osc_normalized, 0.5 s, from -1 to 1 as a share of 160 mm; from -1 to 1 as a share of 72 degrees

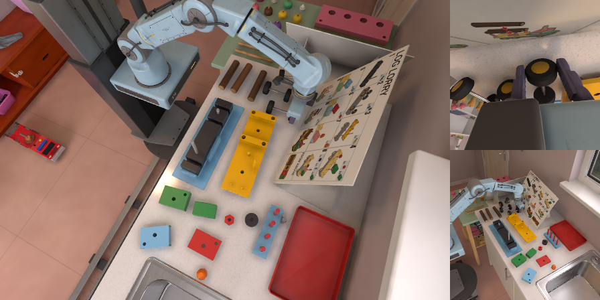R 701 -13 30, 1 0 -100, -1 -100 0, 46. Base. Camera 707 -508 769, -21 32 -92, 91 42 -6

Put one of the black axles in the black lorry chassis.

[-0.078, -0.064, 0.353, 0.000, 0.000, 0.000, -0.02, 0.000, 0.000, 0.000]
